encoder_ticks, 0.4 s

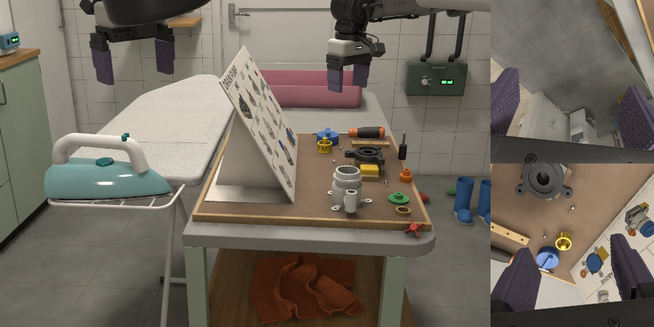R joints 57 33 -85 115 -120 90 -94, 399 -94 231, 0 0 -100, 8 100 0, 69. L joints -7 78 2 121 78 -93 30, 360 466 351, 0 0 -100, 0 -100 0, 94. Torso joints 599. Base. Camera -378 854 523, 72 -59 -38, -64 -77 -1
2702,2422,1082,3356,681,3067,976,69,1974,2934,2075,3423,2930,995,2386,94,599,0,0,2048

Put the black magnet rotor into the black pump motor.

2609,2571,1047,3408,588,2970,998,36,1974,2934,2074,3424,2929,995,2386,94,599,0,0,2048
